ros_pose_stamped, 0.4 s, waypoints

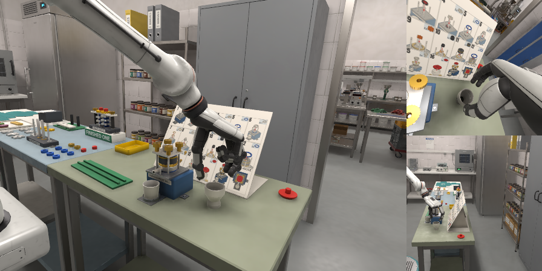R 542 -312 111, 1 0 -100, 87 -49 1, 70, tips 21 21 177, 34 112 178, 9 112 178, -14 57 94, -31 55 85. Base. Camera 3 -631 371, 80 55 -25, 57 -82 5
pose: {position: {x: 0.5420, y: -0.3124, z: 0.1110}, orientation: {x: 0.863, y: 0.504, z: 0.003, w: 0.003}}
gripper: {position: 0.0703}
thumb: {thumb_x: 0.0210, thumb_y: 0.0205, thumb_z: 0.1768}
index: {index_x: 0.0339, index_y: 0.1118, index_z: 0.1781}
middle: {middle_x: 0.0086, middle_y: 0.1124, middle_z: 0.1779}
ring: {ring_x: -0.0141, ring_y: 0.0566, ring_z: 0.0935}
little: {little_x: -0.0306, little_y: 0.0552, little_z: 0.0845}
base: {forward: 0.0000, left: 0.0000, turn_left: 0.000}

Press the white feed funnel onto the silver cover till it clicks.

pose: {position: {x: 0.5422, y: -0.3120, z: 0.0601}, orientation: {x: 0.864, y: 0.503, z: 0.003, w: 0.002}}
gripper: {position: 0.0699}
thumb: {thumb_x: 0.0211, thumb_y: 0.0206, thumb_z: 0.1768}
index: {index_x: 0.0339, index_y: 0.1125, index_z: 0.1781}
middle: {middle_x: 0.0086, middle_y: 0.1126, middle_z: 0.1780}
ring: {ring_x: -0.0142, ring_y: 0.0567, ring_z: 0.0932}
little: {little_x: -0.0301, little_y: 0.0552, little_z: 0.0843}
